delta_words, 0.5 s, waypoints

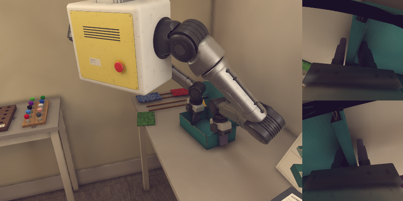R 285 740 1050, 7 99 -16, 40 -17 -90, 22. L 188 736 1272, -7 99 15, 40 16 -90, 30. Base. Camera 1565, -3 44 90, 100 6 0

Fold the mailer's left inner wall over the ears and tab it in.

R down 2 near 1 tipaway 0 close 1 L up 3 away 2 tipaway 0 close 15 B500500500
